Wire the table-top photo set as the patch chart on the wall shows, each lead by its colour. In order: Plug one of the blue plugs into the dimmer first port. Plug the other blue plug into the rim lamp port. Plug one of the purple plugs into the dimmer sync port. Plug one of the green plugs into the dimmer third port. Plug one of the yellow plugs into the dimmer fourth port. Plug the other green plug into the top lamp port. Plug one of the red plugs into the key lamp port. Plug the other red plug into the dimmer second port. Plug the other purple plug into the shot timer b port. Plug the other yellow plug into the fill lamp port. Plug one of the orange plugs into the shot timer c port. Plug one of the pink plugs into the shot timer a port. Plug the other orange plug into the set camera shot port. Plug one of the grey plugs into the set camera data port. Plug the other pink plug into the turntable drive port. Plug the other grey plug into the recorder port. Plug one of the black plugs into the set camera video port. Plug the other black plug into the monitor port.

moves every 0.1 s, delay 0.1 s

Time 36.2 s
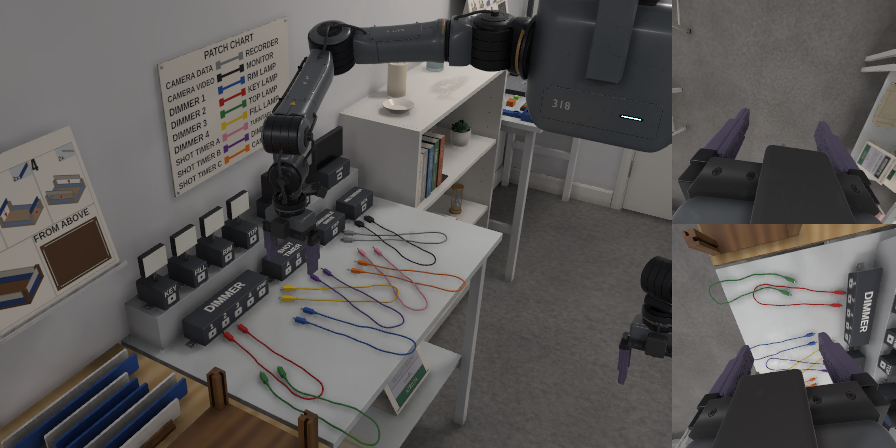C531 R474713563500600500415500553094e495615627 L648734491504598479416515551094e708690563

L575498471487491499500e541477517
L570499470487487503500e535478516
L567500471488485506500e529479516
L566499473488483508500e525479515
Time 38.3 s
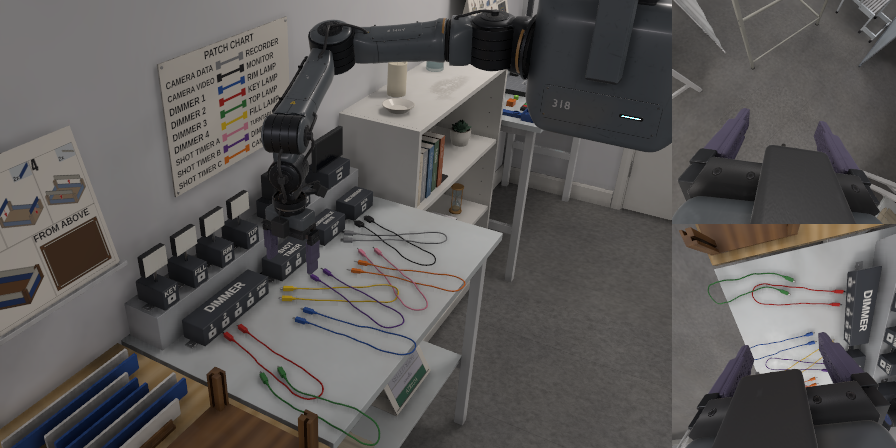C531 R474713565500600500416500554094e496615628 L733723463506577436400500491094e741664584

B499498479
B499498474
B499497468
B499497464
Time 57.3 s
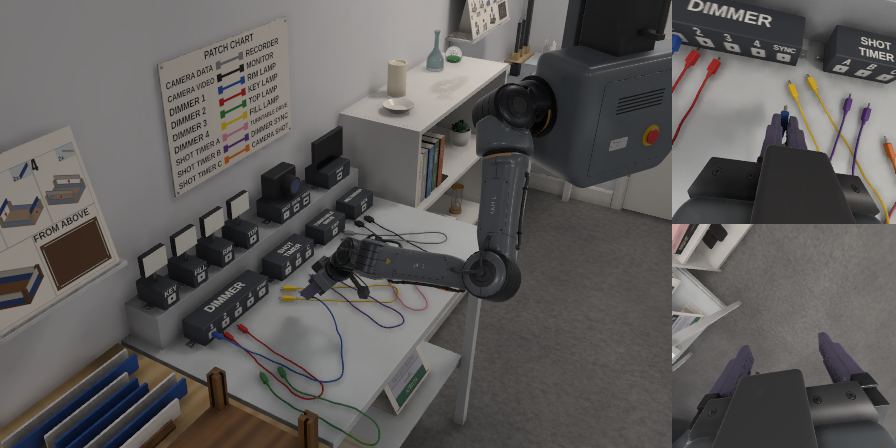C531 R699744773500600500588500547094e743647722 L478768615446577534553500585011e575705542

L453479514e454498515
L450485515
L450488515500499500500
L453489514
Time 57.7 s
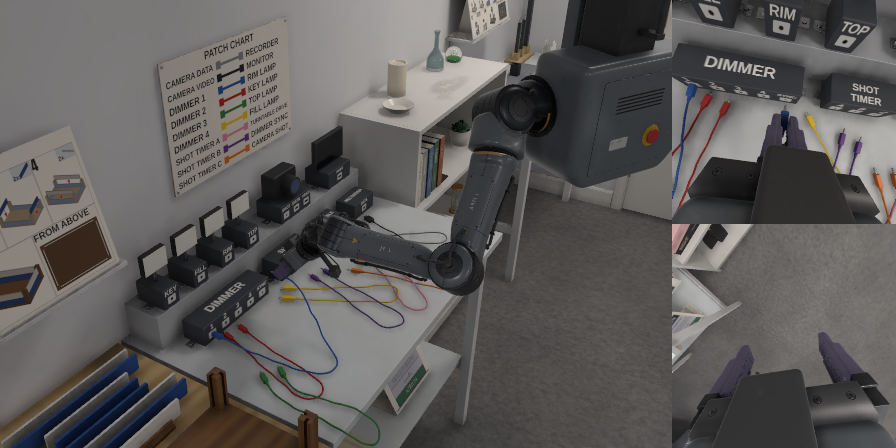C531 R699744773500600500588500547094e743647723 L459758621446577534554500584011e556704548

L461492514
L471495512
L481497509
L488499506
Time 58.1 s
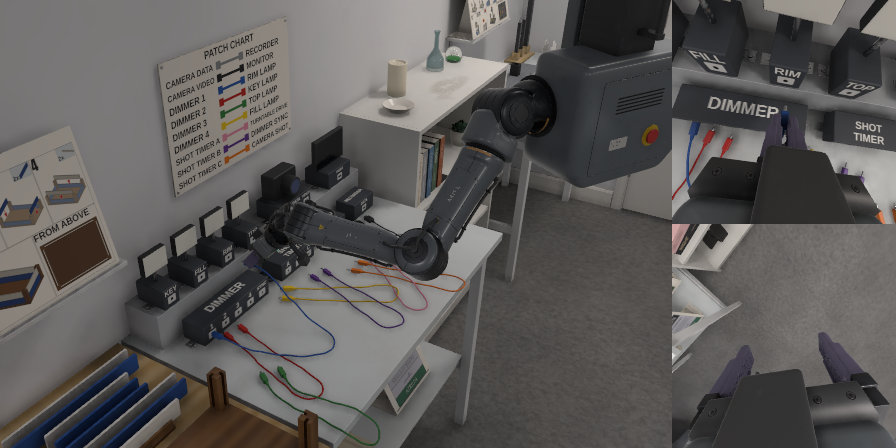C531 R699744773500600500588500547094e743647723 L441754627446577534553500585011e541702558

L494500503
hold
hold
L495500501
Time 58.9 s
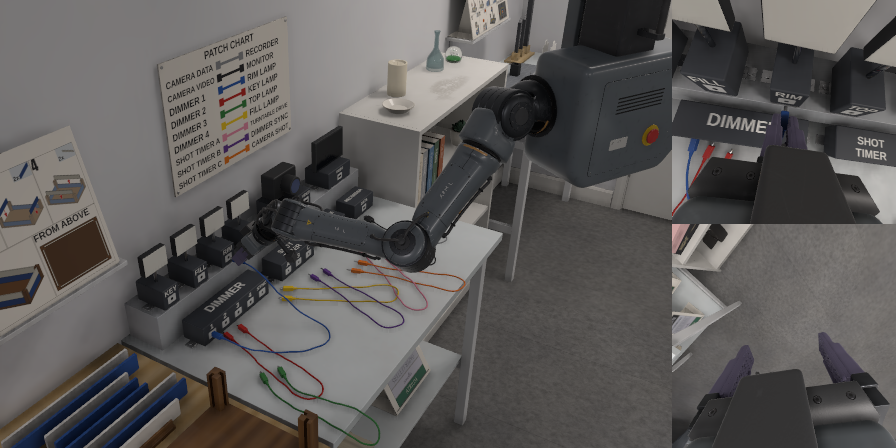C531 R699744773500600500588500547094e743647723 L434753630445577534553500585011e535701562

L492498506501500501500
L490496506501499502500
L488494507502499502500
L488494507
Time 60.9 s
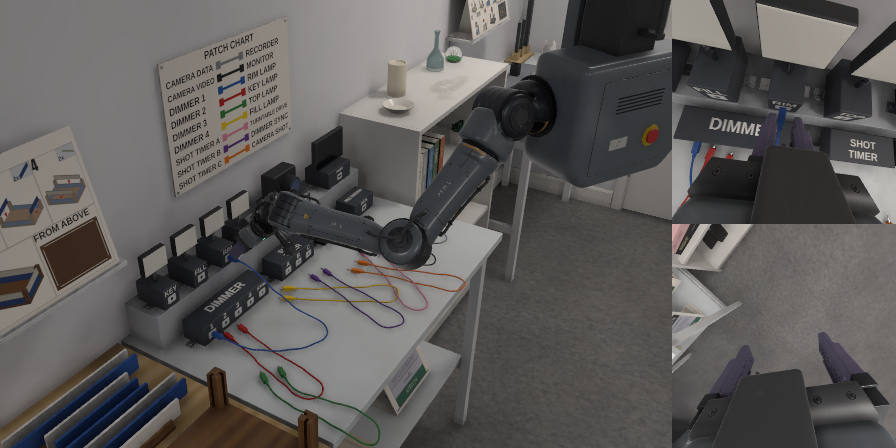C531 R699744773500600500588500547094e743647723 L435748631446577534553500585024e534700563

L548496512500507500500
L550501516500508500500e524507485
L550503517500508500500
L551503517500508500500
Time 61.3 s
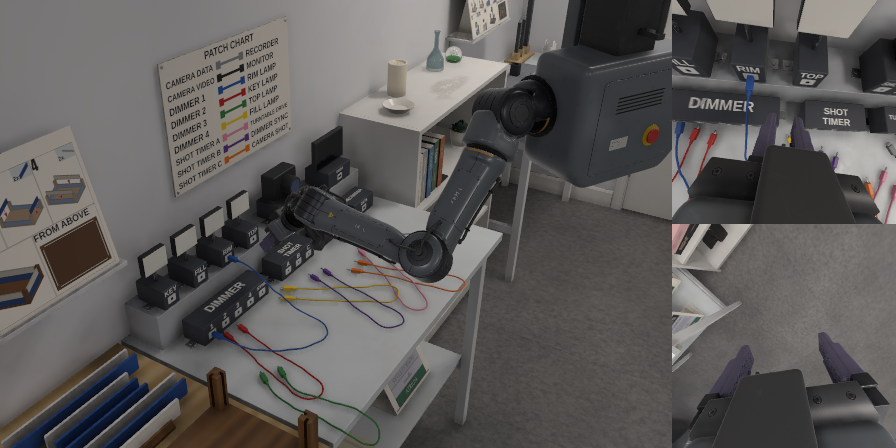C531 R699744773500600500588500547094e743647723 L456747636449577540562500578024e544704556

L551506516501508500500
L549510516501507500500
L543520514500506500500
L536531512500505500500
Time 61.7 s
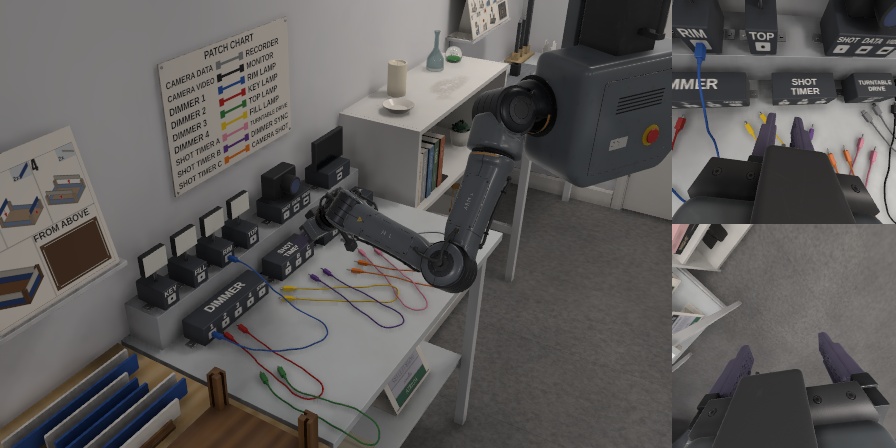C531 R699744773500600500588500547094e743647723 L478750644454576545570500571024e556707552

L524539508500503499500
L512542504
L503533504
L500522504
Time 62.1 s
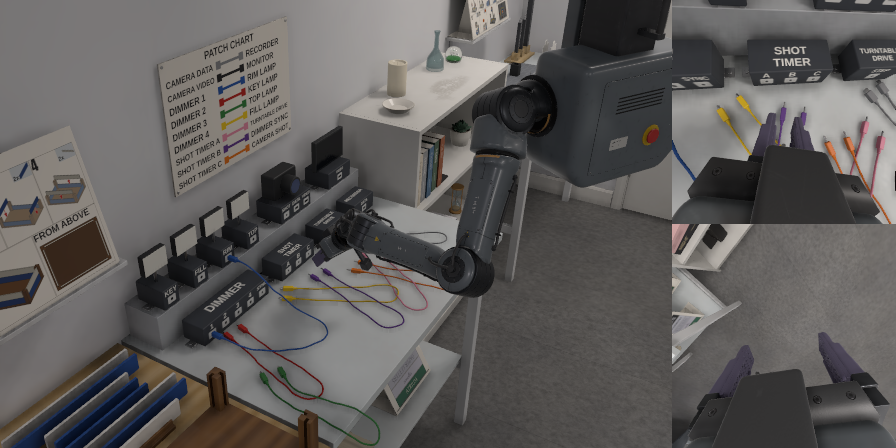C531 R699744773500600500588500547094e743647723 L487767647456577547573500569024e564710552

L497513505
L495507506
L496502504
L498500501
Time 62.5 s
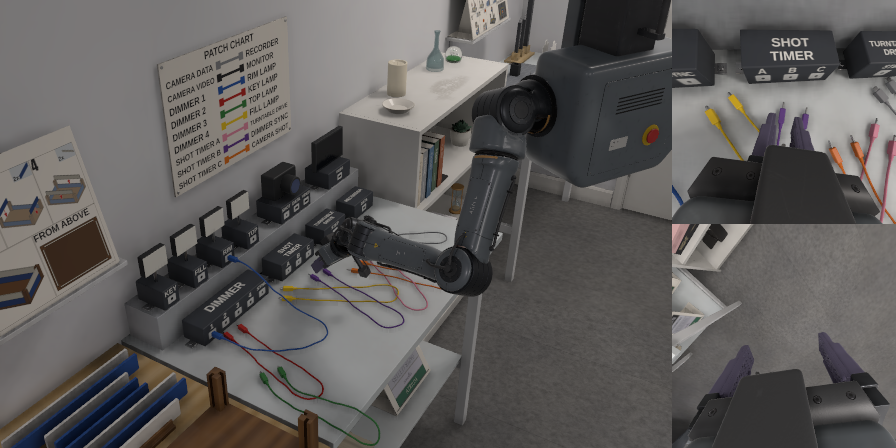C531 R699744773500600500588500547094e743647723 L485772649456577547573500569024e564712555

hold
L500500500
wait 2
L497508503
L495515506500499501500
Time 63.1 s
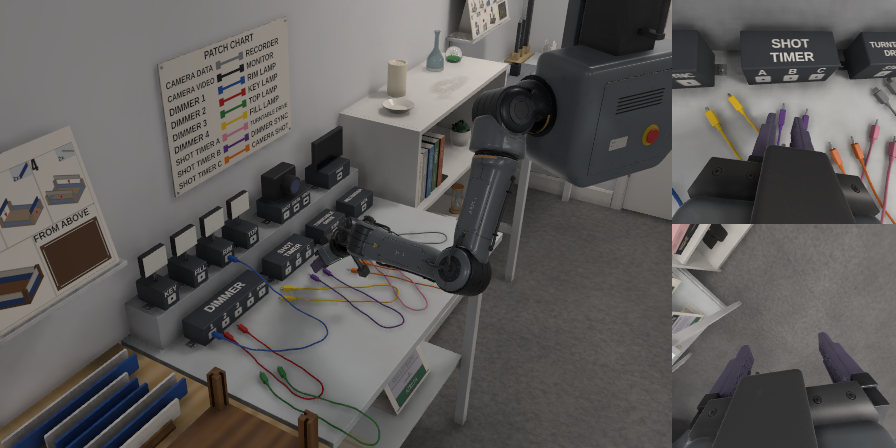C531 R699744773500600500588500547094e743647723 L485772649456577547573500569024e563712555

L495517507
L497517505500499500500
L498515502
L499511500
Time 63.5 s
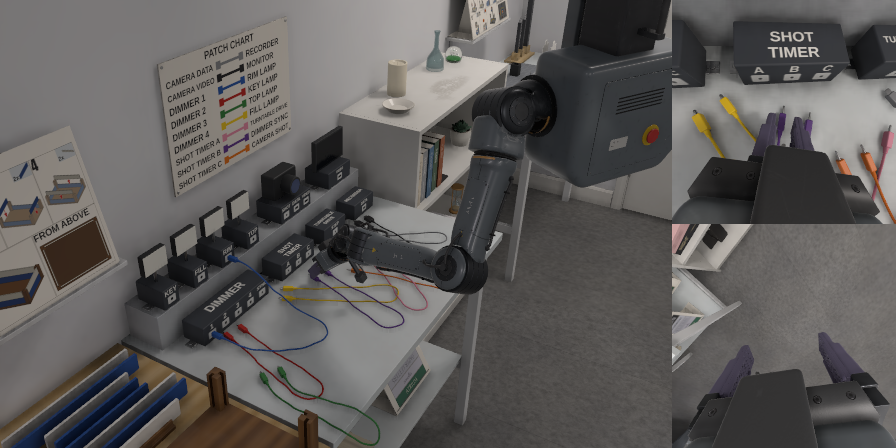C531 R699744773500600500588500547094e743647723 L483780652455576546572500569024e562714559

L500506500
hold
hold
L500500500500500500476
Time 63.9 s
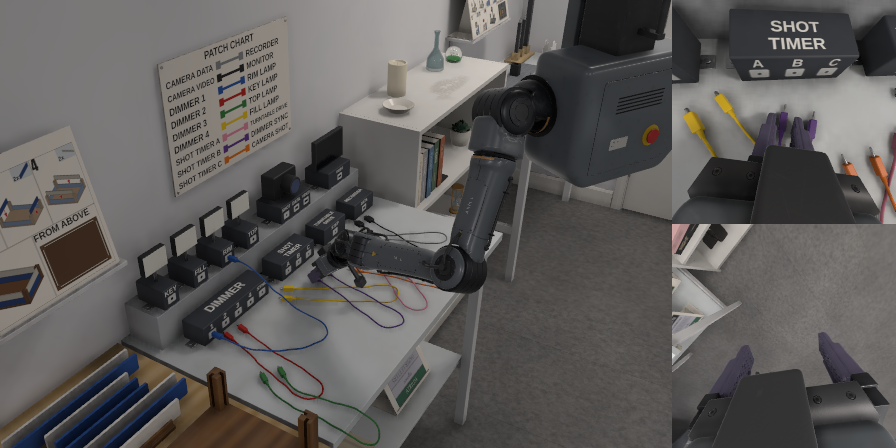C531 R699744773500600500588500547094e743647723 L483783652455576546572500570024e562714560

hold
hold
hold
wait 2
L500498500
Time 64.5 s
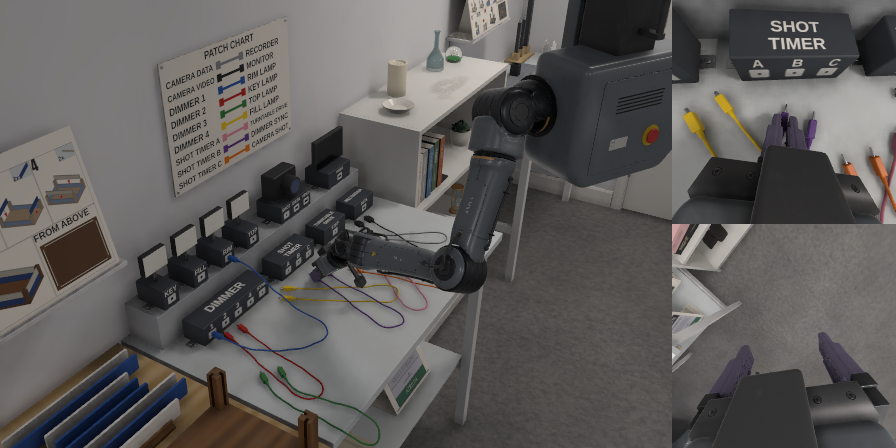C531 R699744773500600500588500547094e743647723 L483783652455576546572500570010e562714560

L500488500
L500476500
L499463500
L499453499e493493490
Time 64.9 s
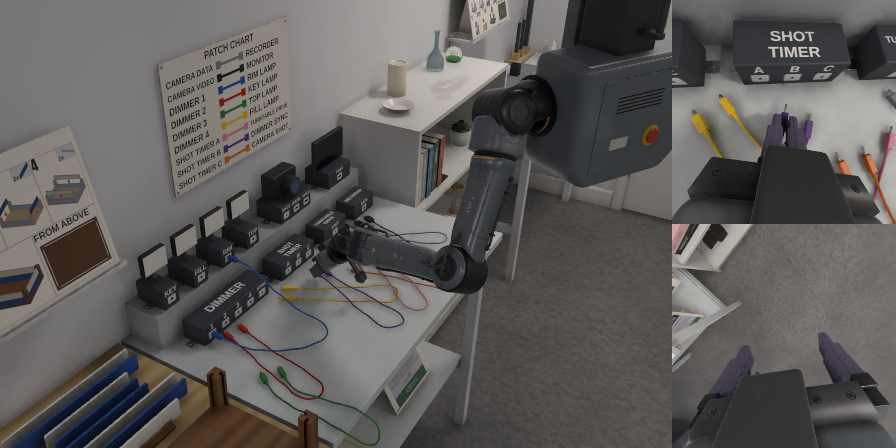C531 R699744773500600500588500547094e743647723 L483777652455576546572500570010e562714559

L496449496500499500500
L492453490500498500500
L481470477500494500500
L470488463500491500500
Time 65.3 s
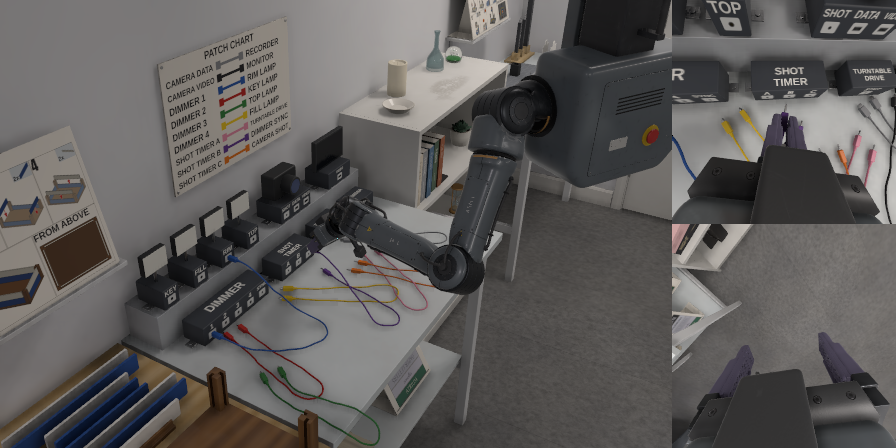C531 R699744773500600500588500547094e743647722 L481756650454576546571500571010e560711555

L466497456501489500500
L466501457501489500500
L469512462500490500500
L474524470500492501500
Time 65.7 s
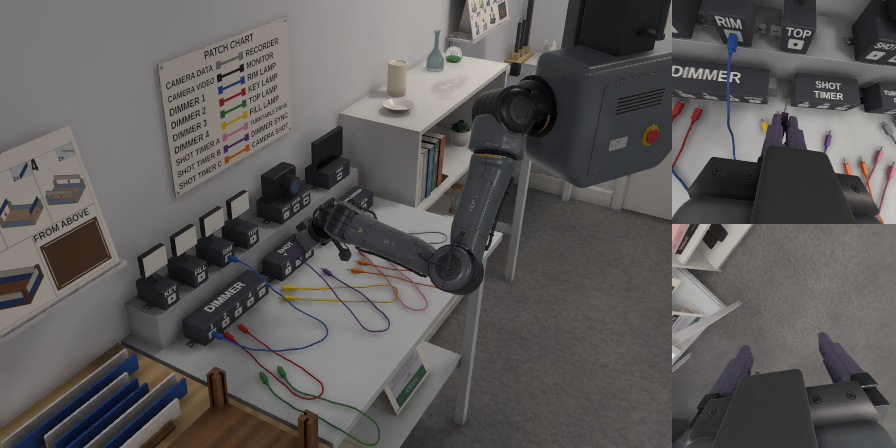C531 R699744773500600500588500547094e743647722 L467753632448576539559499581010e559708551

L485538483500495501500
L495547495
L500543501
L500533502
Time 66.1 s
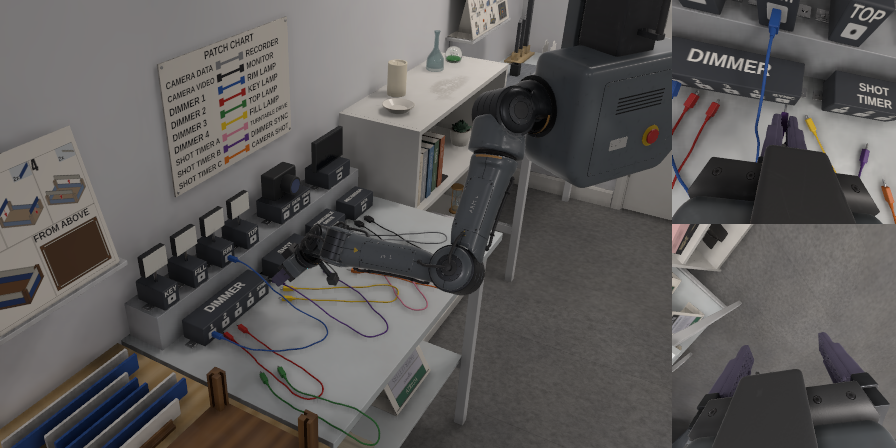C531 R699745773500600500588500547094e743647722 L460766623445576535553500585010e560710553

L495519503
L492509504
L494503504
hold
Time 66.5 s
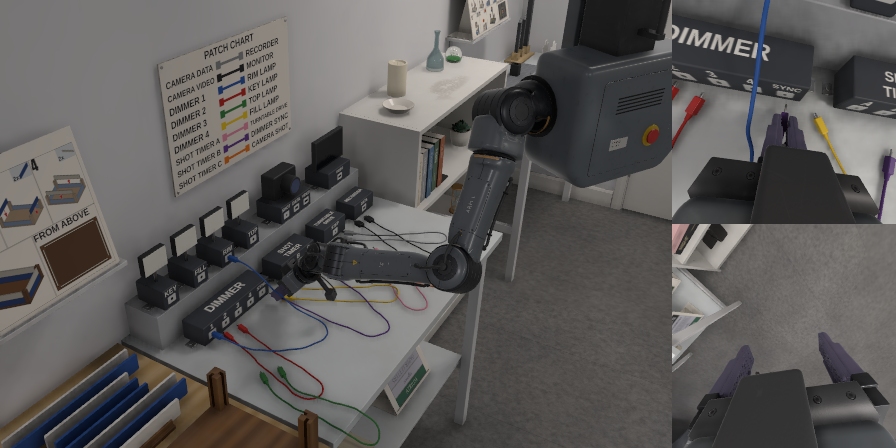C531 R699744773500600500588500547094e743647723 L458778625444575535553500585010e559711557

hold
L497499500
L493499501
L492499502
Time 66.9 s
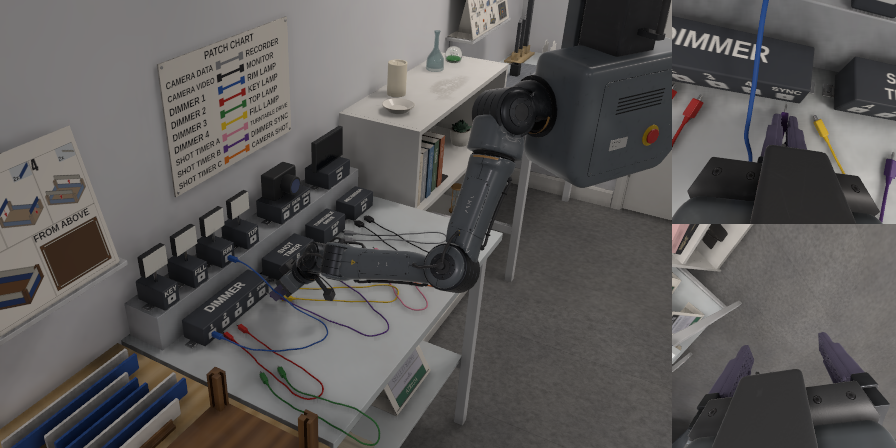C531 R699744773500600500588500547094e743647723 L457779625444576535553500585010e558711557

L493500503
L493501504
L492500505
L491498506
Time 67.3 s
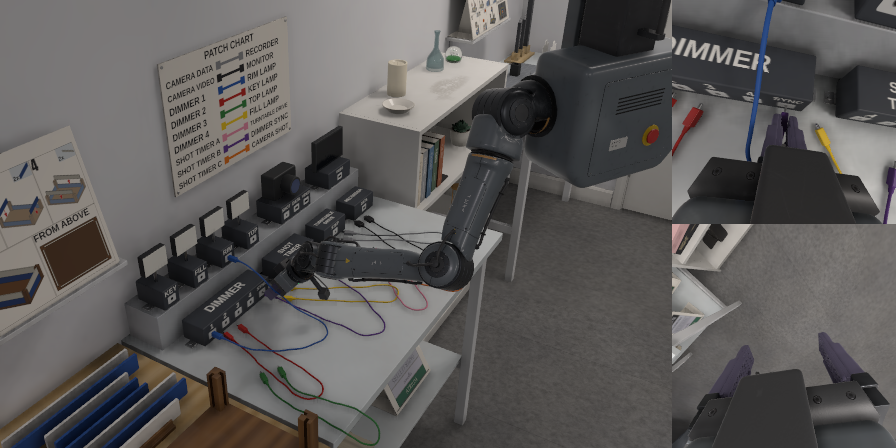C531 R699744773500600500588500547094e743647723 L454779626444576535553500585010e555711559

L490497507501500501500
L488495508
L486494509502500503500
L487493509
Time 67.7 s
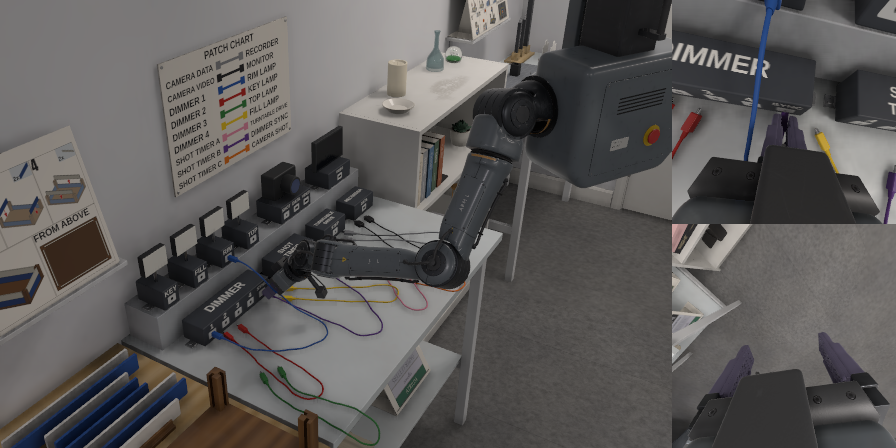C531 R699745772500600500588500547094e743647723 L452779627445576534553500585010e553711561

L490493507
L494495505501500502500
L497497502500500501500
L498498502
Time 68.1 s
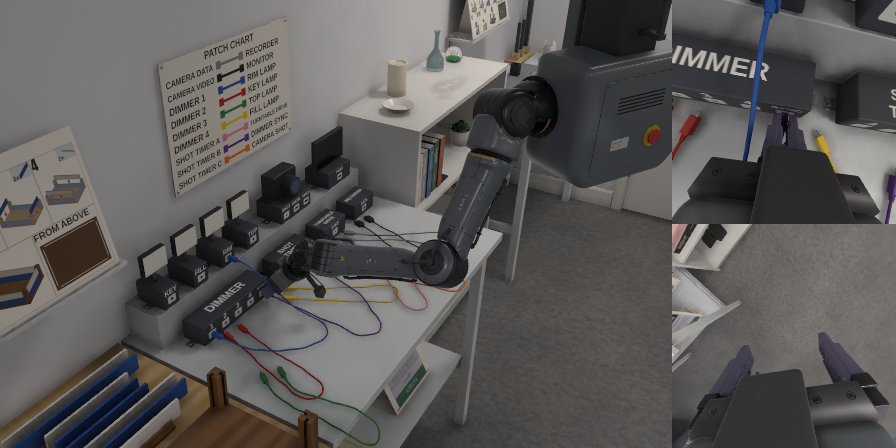C531 R699745772500600500588500547094e743647722 L452779627445576534553500585010e552711562

hold
hold
L499498502
L500499501501500500513
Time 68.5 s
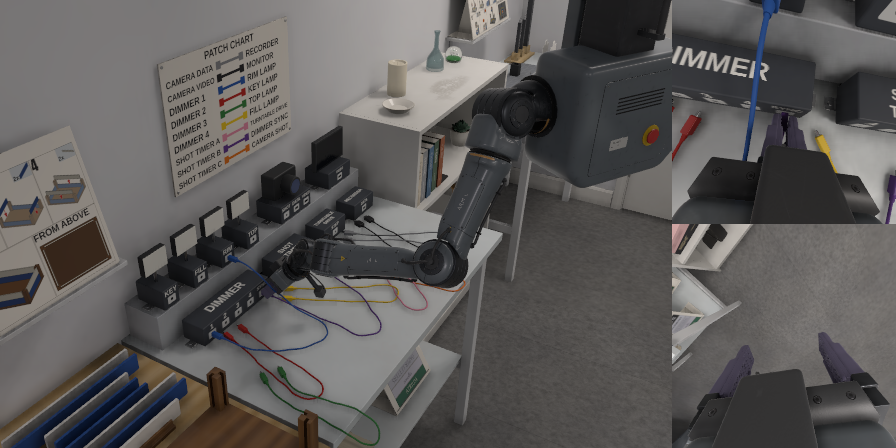C531 R699744773500600500588500547094e743647722 L452779627445576534553501585010e553711561

hold
hold
hold
L501499499
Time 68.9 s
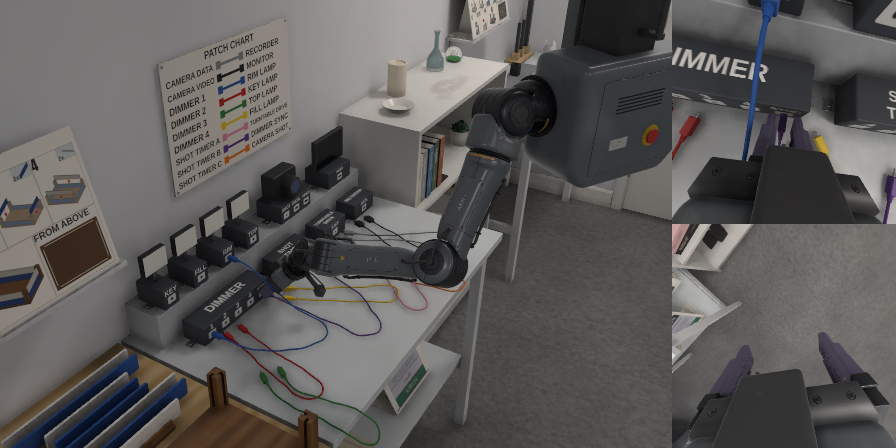C531 R699744773500600500588500547094e743647722 L451778628445576534553500585023e553711561

L502490499e500496493
L502478498
L503465497
L505456497
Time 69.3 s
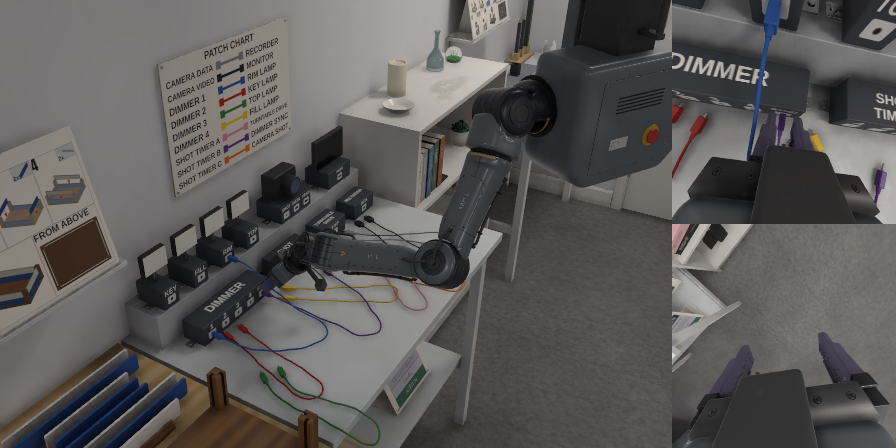C531 R699744773500600500588500547094e743647723 L452771627445576534552500585023e553710559

L505452496
L505453492500501500503
L507466477500505500500
L509482462500509500500
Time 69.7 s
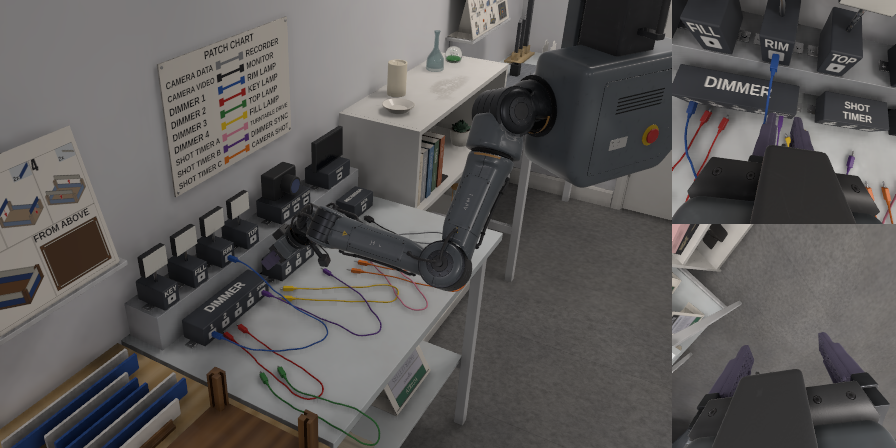C531 R699744773500600500588500547094e743647723 L455751624445576535554500584023e554707554

L510493453500510499500
L509498451500511499500
L509500451500511500500
L509500451500511500500
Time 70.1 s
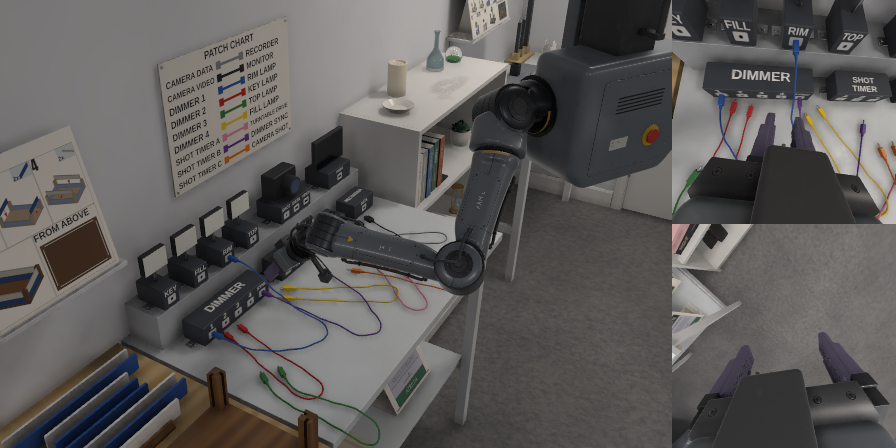C531 R699744773500600500588500547094e743647722 L459748603451576543566500575026e559701542

L510501450499511500500
L509500450499511500500
L509500450500511499500
L509501451500511499500
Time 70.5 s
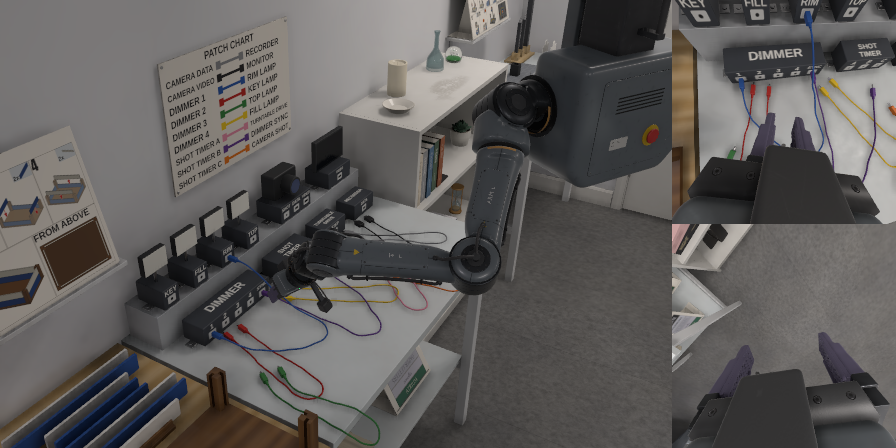C531 R699744773500600500588500547094e743647723 L464748581460576550578500562026e564693533

L509503451500511500500
L510507452500511500500
L509519458500509500500
L506531466500506500500
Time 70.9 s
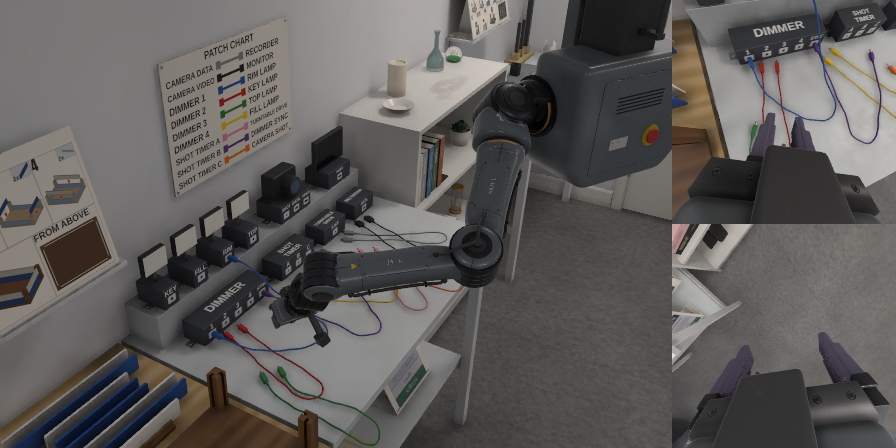C531 R699744773500600500588500547094e743647723 L468751560469576557588500548026e562683526

L504539478499503500500
L502541489499501500500
L500533497
L498522501
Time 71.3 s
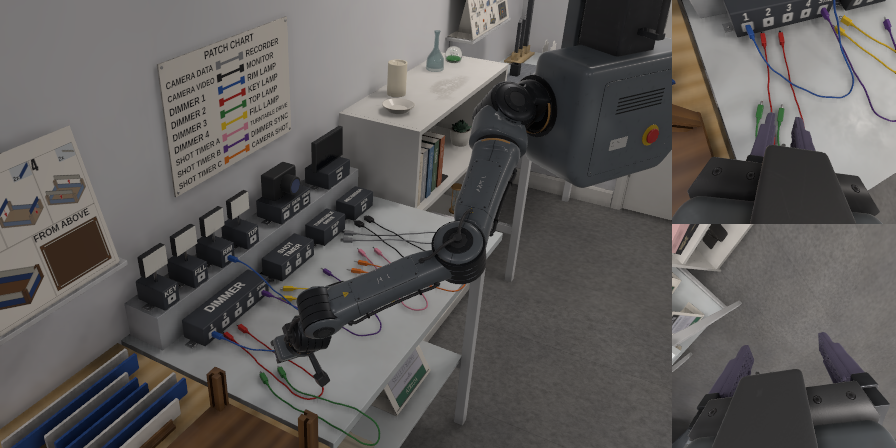C531 R699744773500600500588500547094e743647723 L470767551471576558590500544026e555683528

L497512504
L497507506
L498503505
L499501502
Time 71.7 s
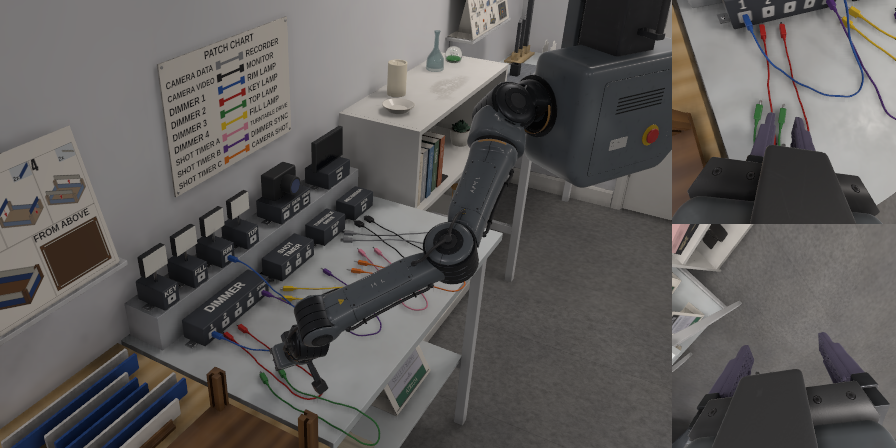C531 R699744773500600500588500547094e743647723 L468772553471576558590500544026e552685531

hold
L500500500
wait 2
L498507504500500500493
L497514507500499500500
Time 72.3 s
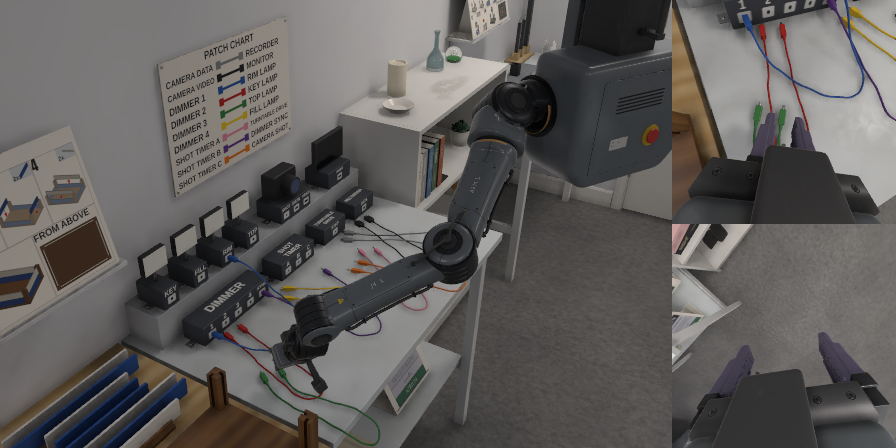C531 R699744773500600500588500547094e743647723 L468773554471577557590500545026e552685531

L496516508
L497516506
L498514503
L500511500
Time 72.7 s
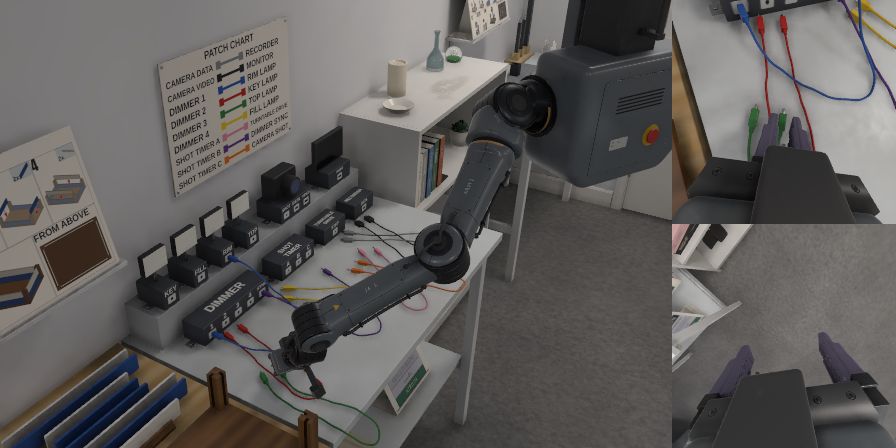C531 R699744773500600500588500547094e743647723 L467780557471576558589500545019e549688535

L500506500
hold
L500500500
L500500499500500500481
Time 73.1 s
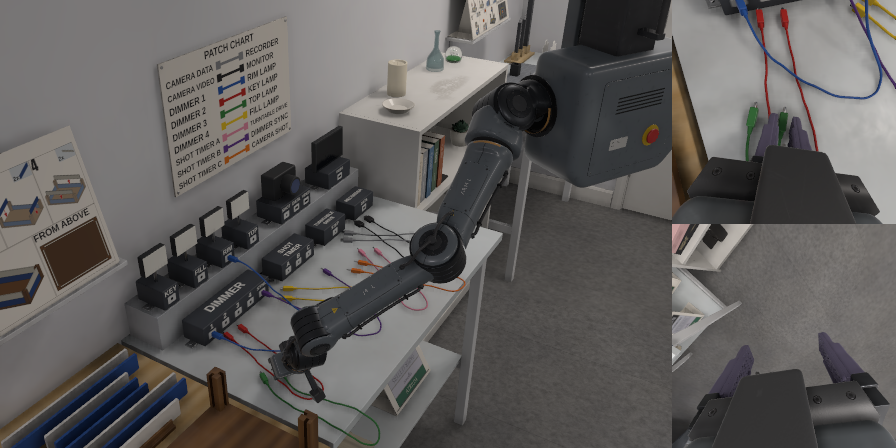C531 R699744773500600500588500547094e743647723 L467782557471576557589500545019e547689537

hold
hold
hold
hold
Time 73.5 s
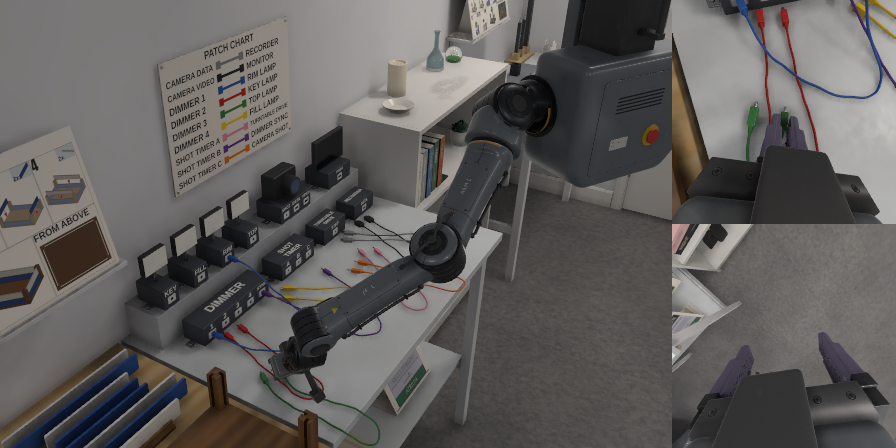C531 R699744773500600500588500547094e743647723 L467782557471576557589500545011e547689537

hold
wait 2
L500490501
L500478501
L501467499
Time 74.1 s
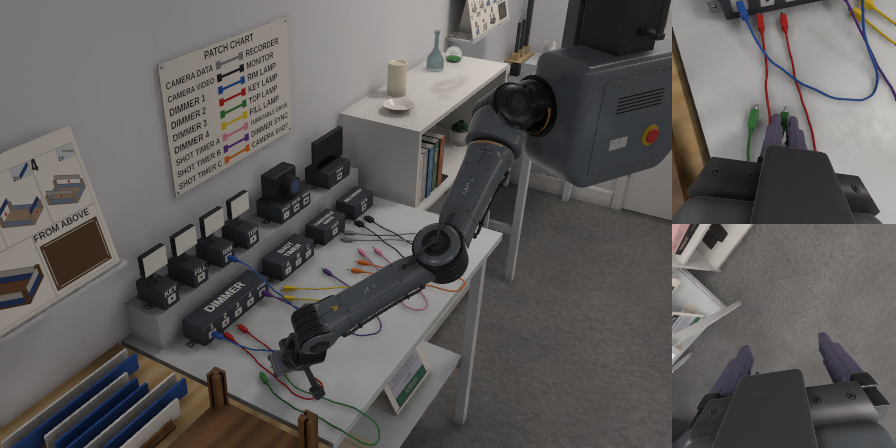C531 R699744773500600500588500547094e743647723 L466779557471577557589500545011e548688536

L499459501500499500500
L495460511500496499500
L490467523501493500500
L486482535501489500500
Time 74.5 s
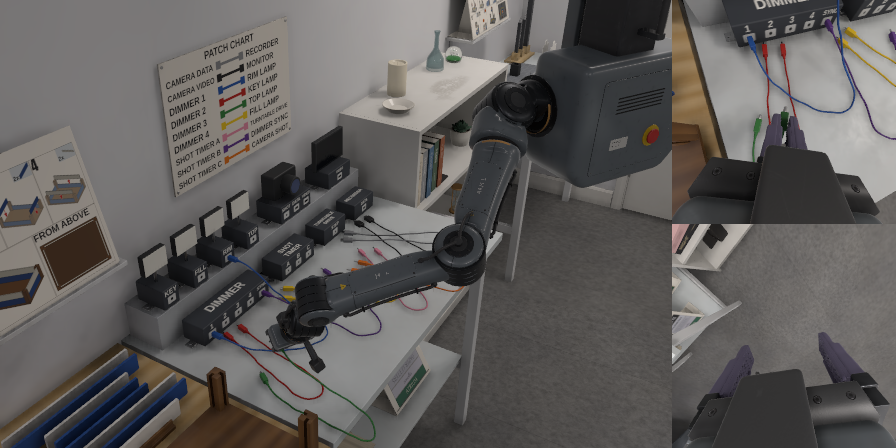C531 R699745773500600500588500547094e743647723 L465762560469577555587500549011e556685530

L483495542501486500500
L481500546500485500500
L481500545500484500500
L481499545500484501500e499525524
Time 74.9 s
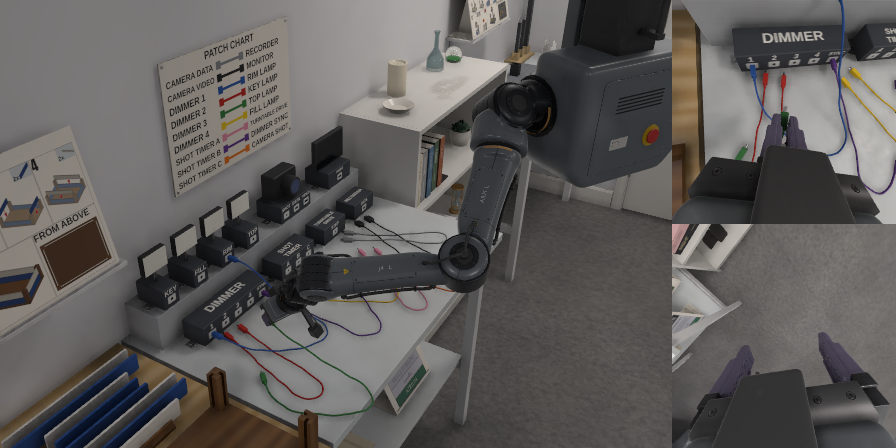C531 R699744773500600500588500547094e743647723 L457760578458577548575500566011e559693534

L482501544500485501500e497524526
L482505543500486500500
L484512539500487500500
L489526525500491501500
